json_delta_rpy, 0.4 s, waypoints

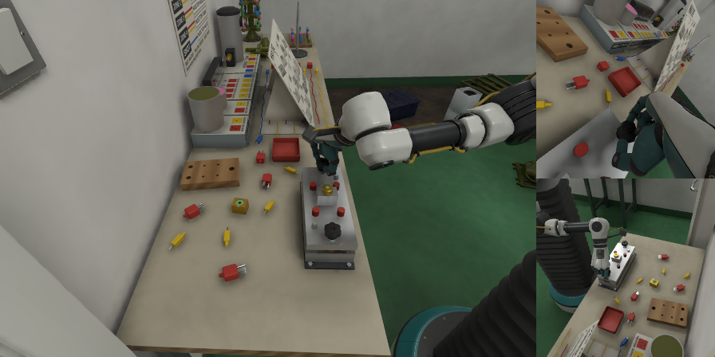R 402 -490 84, 0 1 -100, 1 -100 -1, 15, tips 18 25 106, 17 67 108, 6 43 66, -10 40 59, -21 40 53. Base. Camera 696 -2 550, -22 -71 -67, -94 33 -4

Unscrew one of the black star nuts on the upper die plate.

{"arm": {"position": {"x": -0.2, "y": -1.8, "z": 0.6}, "rotation": {"roll": 0.0, "pitch": 0.1, "yaw": 58.2}, "grip": 0.00, "thumb": {"thumb_x": -0.3, "thumb_y": 8.8, "thumb_z": -3.3}, "index": {"index_x": 2.0, "index_y": -10.9, "index_z": -3.9}, "middle": {"middle_x": 0.0, "middle_y": 1.0, "middle_z": -3.7}, "ring": {"ring_x": -1.0, "ring_y": 1.7, "ring_z": -2.8}, "little": {"little_x": 0.0, "little_y": 1.0, "little_z": -1.6}}, "base": {"forward": 0.1, "left": -0.2, "turn_left": 0.0}}
